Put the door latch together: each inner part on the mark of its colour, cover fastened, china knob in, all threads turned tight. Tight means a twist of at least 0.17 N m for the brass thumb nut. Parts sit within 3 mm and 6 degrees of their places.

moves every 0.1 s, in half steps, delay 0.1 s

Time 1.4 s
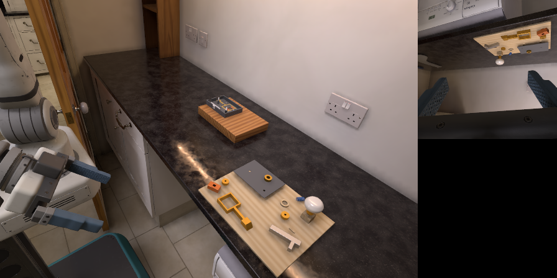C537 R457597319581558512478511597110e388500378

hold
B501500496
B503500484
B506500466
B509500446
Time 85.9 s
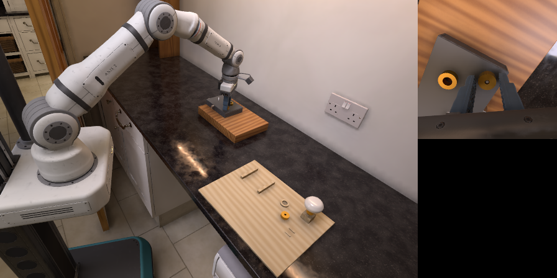C537 R529642492501600500474501403031e464543438

R500500500499384502500
R500500500499384502500
R500500500500386500500
R498500499500386500500
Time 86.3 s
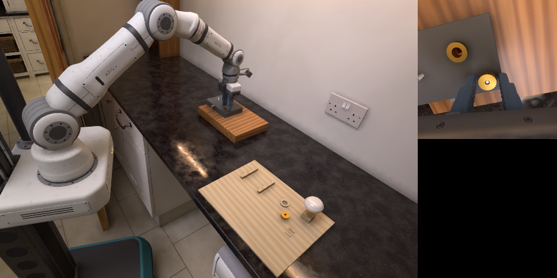C537 R529642492500600500554500416031e464543438

R498498499500384500500
R500498500500384500500
R500500500498384499500
R500500500498384499500
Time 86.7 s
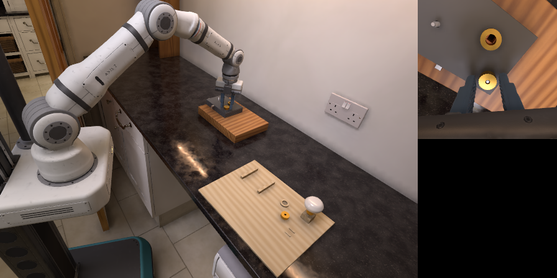C537 R529642492500600500599500484031e464543438

R500500500500384500500
R500498500500386500500
R500498500500386500500
R498500499500384500500
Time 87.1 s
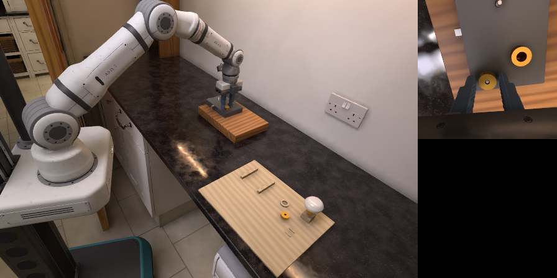C537 R529642492501600500578500562031e464543438

R498500499500384500500
R500500500500384500500
R500498500500410500500
R500500500498454499500
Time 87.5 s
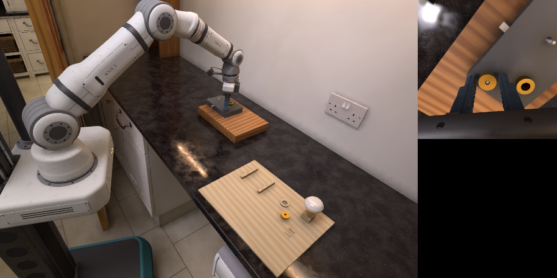C537 R529642492500600500507500600031e464543438

hold
hold
R500500500500500500485
hold
hold
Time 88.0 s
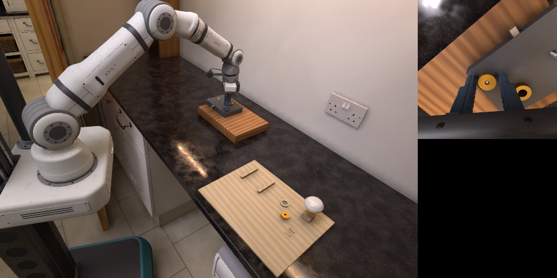C537 R529642492501600500496500600031e464543438

hold
hold
R500498500
R500498500500526500500
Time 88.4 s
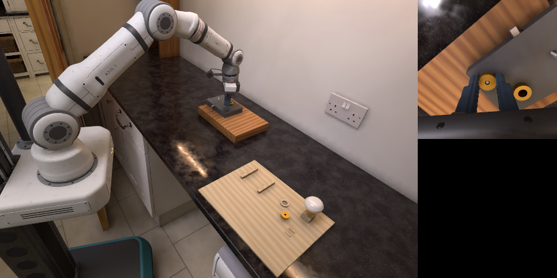C537 R529642492501600500496500600023e464543438

R500498500502570501500
R500498500502602501500
R500498500500614500500
R500498500500616500500
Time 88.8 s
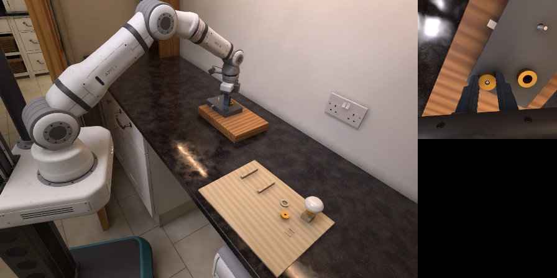C537 R529642492500600500547500588022e464543438

R500498500501616498500
R500498500501616498500
R498498499500616500500
R498498499500616500500
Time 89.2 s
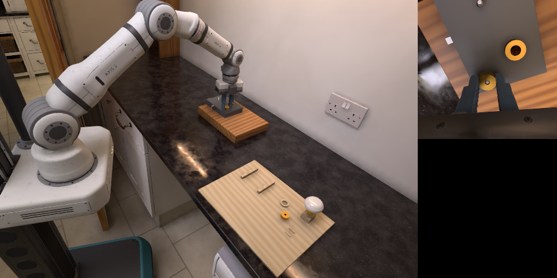C537 R529642492500600500597500524022e464543438

R498498499500614500500
R498498499500614500500
R498498499501616498500
R498498499501616498500
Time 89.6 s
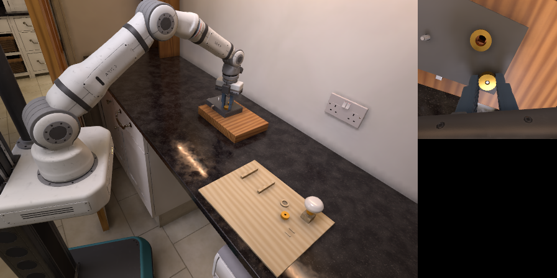C537 R529642492500600500583500445022e464544438

R498498499500616500500
R498498499500616500500
R498498499500616500500
R498498499500616500500
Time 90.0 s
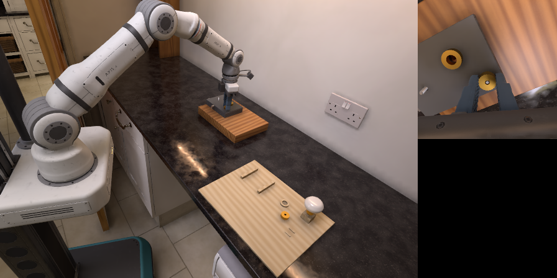C537 R529642492501600500514500401022e464543438

R498498499500616500500
R498498499500616500500
R498498499501614498500
R498498499501614498500
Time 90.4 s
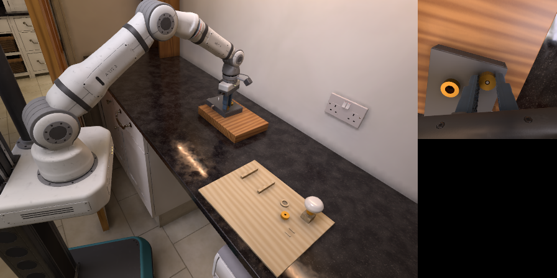C537 R529642492500600500436500423022e464544438

R498498499501616498500
R498498499501616498500
R498498499501616498500
R500498500501616498500
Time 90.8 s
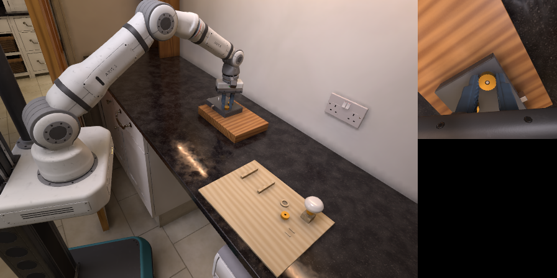C537 R529642491500600500400500496022e464543438

R500498500501616498500
R500498500501590498500
R500496500501546498500
hold
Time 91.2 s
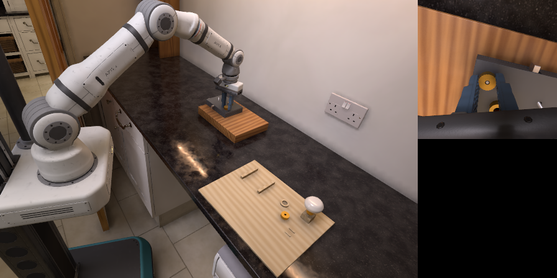C537 R529642492500600500421500562022e464543438

hold
R500496500500500500500
hold
R500496500500500500510
R500496500500500500509
hold
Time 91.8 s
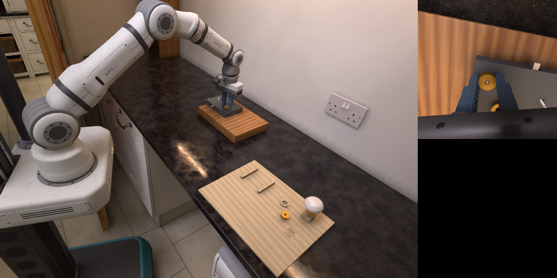C537 R529642492500600500423500563026e464543438

R498500499
R498502499500476500500
R498502499500434500500
R500500500500404500500
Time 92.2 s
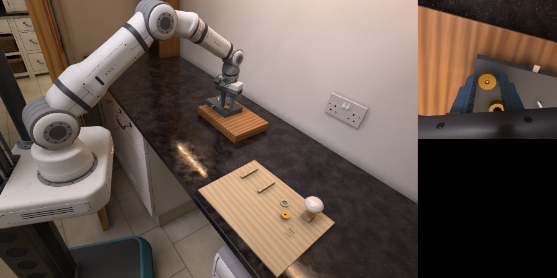C537 R529642492500600500415500553031e464543438

R500500500500394500500
R500500500500392500500
R500498500500392500500
R500498500500392500500
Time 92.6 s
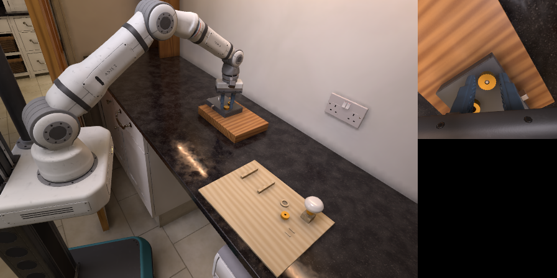C537 R529642492501600500402501480031e464543438

R500500500499392502500
R500500500497392501500
R500500500500392500500
R498500499500390500500
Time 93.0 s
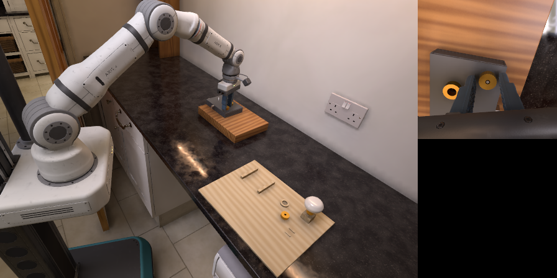C537 R529642492500600500445500417031e464544438

R499498497500390500500
R500498500500392500500
R500500500500392500500
R500500500500392500500
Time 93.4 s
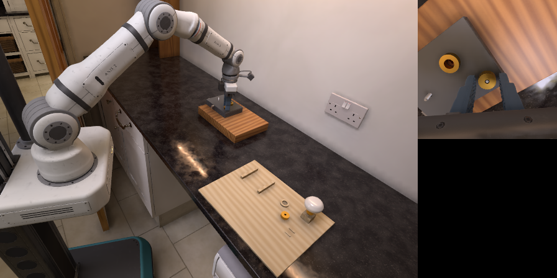C537 R529642492500600500520500402031e464543438

R500500500498392499500
R500498500498392499500
R498500499499392502500
R500500500499392502500
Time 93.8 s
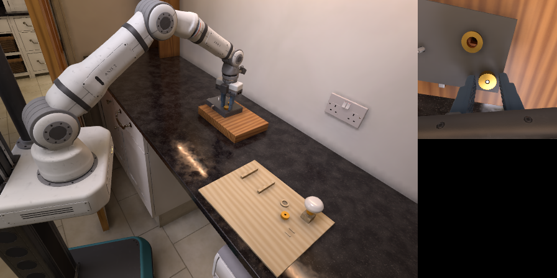C537 R529642492501600500584499445031e464543438

R500500500500392500500
R500498500500414500500
R498498499500456500500
hold
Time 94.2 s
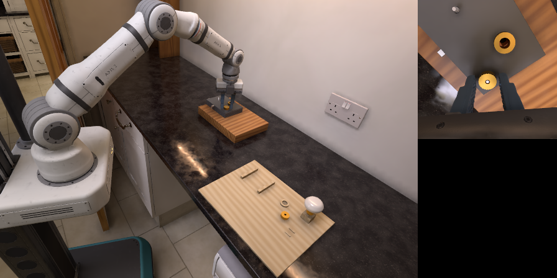C537 R529642492500600500600500509031e464543438

hold
R500500500500500500485
hold
hold
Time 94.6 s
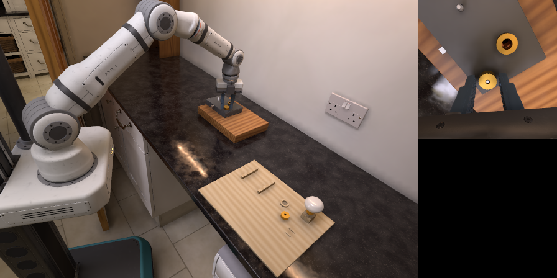C537 R529642492500600500599500511027e464543438

hold
hold
hold
R498498499500524500500
R498498499500564500500
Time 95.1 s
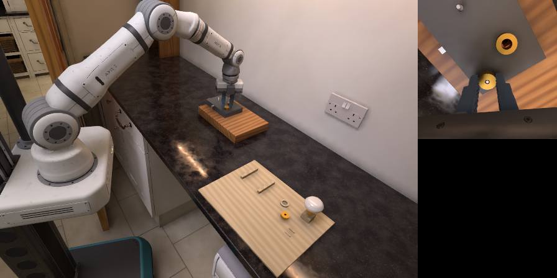C537 R529642492500600500600500509022e464543438

R498498499500594500500
R500498500500604500500
R500498500500606500500
R500498500500606500500
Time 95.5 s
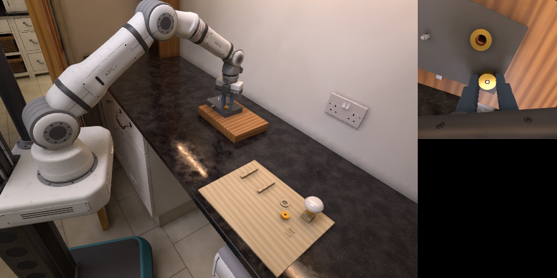C537 R529642492500600500584500446022e464543438

R500498500501604498500
R500498500501604498500
R500498500500606500500
R500498500500606500500
